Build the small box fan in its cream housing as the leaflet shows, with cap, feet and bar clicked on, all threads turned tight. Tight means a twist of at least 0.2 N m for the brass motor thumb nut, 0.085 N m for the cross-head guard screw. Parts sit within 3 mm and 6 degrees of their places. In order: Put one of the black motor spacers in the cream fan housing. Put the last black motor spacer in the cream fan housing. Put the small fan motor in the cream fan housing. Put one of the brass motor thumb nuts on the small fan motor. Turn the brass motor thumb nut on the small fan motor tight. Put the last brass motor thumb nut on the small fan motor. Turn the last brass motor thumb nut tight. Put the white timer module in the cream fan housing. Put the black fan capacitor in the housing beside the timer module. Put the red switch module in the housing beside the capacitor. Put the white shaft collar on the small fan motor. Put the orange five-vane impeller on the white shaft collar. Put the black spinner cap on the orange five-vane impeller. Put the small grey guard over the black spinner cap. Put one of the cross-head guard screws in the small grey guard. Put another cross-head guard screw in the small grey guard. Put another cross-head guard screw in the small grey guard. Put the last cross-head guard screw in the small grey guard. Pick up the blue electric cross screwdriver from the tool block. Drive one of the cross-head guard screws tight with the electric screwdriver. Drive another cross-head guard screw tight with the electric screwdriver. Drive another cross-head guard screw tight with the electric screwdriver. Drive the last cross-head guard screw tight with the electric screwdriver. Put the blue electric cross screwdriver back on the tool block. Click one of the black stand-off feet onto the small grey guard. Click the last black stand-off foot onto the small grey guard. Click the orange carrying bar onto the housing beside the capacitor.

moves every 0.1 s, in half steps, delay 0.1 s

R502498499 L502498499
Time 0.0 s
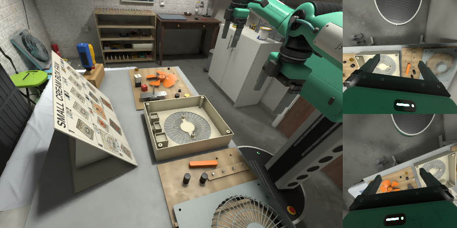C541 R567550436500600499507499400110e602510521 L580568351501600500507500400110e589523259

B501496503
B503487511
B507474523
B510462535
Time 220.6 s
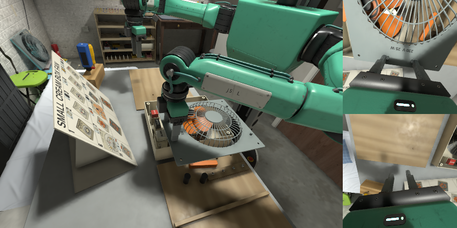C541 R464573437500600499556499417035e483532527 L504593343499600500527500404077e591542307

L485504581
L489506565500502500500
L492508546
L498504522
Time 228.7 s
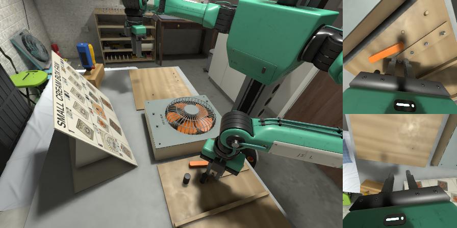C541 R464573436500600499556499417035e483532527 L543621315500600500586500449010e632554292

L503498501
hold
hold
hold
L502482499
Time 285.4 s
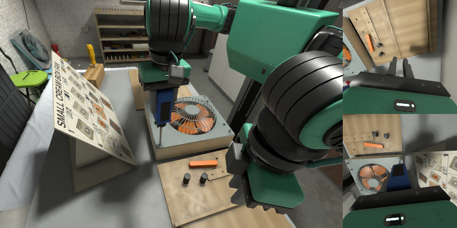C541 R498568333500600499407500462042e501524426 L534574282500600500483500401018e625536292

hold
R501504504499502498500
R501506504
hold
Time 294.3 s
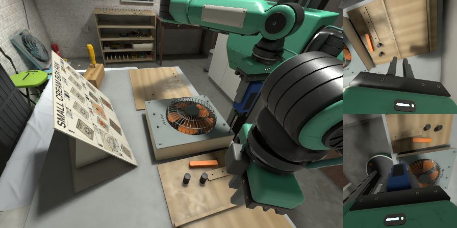C541 R563568351501600498404500472042e504521424 L534574282500600500483500401018e625536292

hold
R500506504502502499500
hold
hold
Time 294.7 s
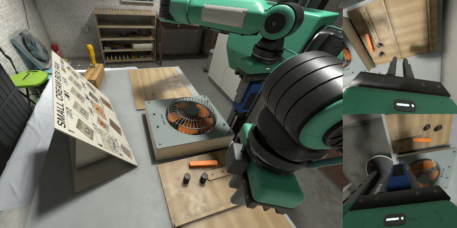C541 R563568351501600498404500472042e504521424 L534574282500600500483500401018e625536292

R499496503500500500500
R499496503
hold
hold
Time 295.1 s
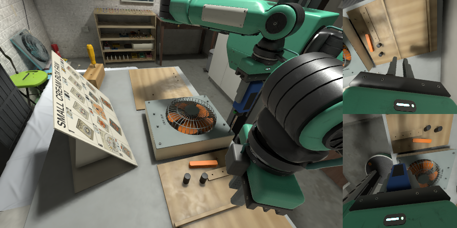C541 R563568350501600498404500470042e504521424 L534574281500600500483501401018e625536292

hold
R501496504500500500500
R501490504500498500500
R500474506
R497454514
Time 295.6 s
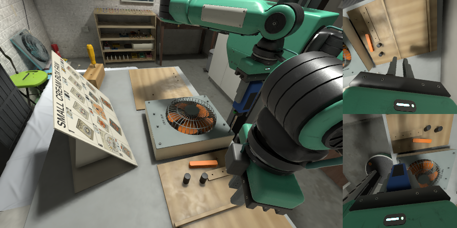C541 R563567351501600498405500470042e504520424 L534574281500600500483501401018e625536292

R489446543
R482450574
R472462597500502500500
R470476609
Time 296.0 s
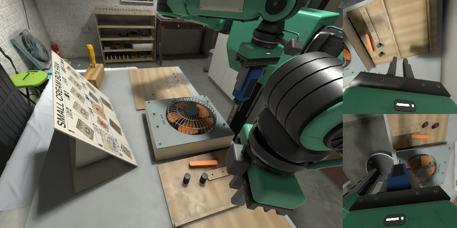C541 R560557361501600498405500470042e497515433 L534574281500600500483501401018e625536292

R470490613502502499500
R471496612
R471502612502502499500
R471506612
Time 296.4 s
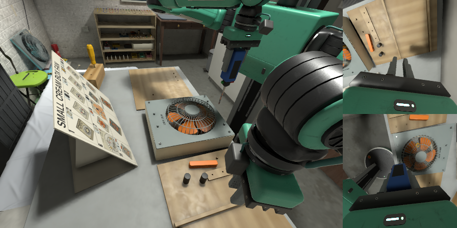C541 R554556383501600498404500471042e487516451 L534574281500600500483501401018e625536292

R471518606503502501500
R476528596
R483534567
R493532537
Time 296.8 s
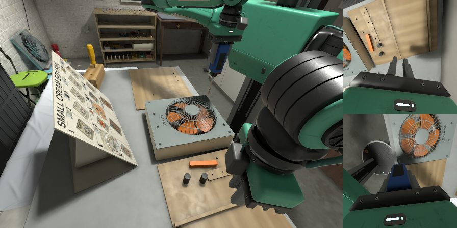C541 R548561403500600499404500472042e481520467 L534574282500600500483500401018e625536292

R500520515
R502506506
R501498502
hold
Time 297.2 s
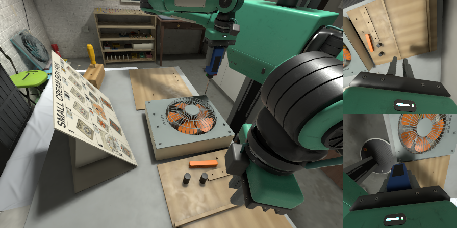C541 R547565405500600499404500472042e480522468 L534574281500600500483501401018e625536292

hold
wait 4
R501498504
R501502502
R501506502
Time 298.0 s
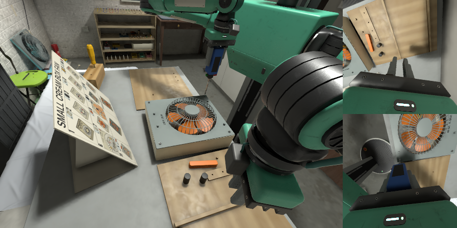C541 R547565406500600499404500472042e480522468 L534574282500600500483500401018e625536292

R501506502499502498500
R501506502
R501506502
R501506504
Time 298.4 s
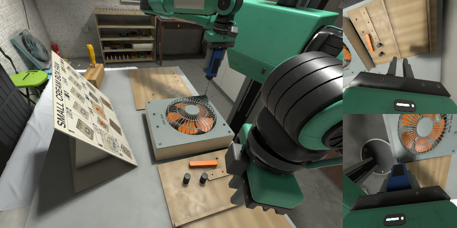C541 R547566405501600499404500473042e480523469 L534574282500600500483500401018e625536292

R501508504500502500500
R501506502
hold
hold
